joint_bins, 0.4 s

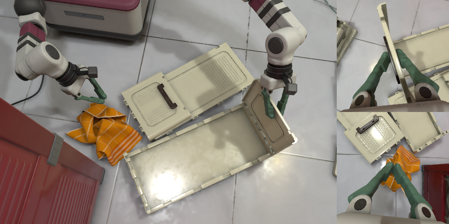R joints 49 -13 60 -156 86 -54, 506 130 172, 12 54 -83, 98 -21 0, 0. L joints 17 69 38 -94 49 -22, 476 657 197, 62 20 -76, 45 -88 14, 14. Torso joints 18. Camera 805 393 1003, -33 -5 -94, -16 99 0

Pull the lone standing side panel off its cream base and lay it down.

128 128 128 128 128 128 0 131 140 125 153 144 116 0 128
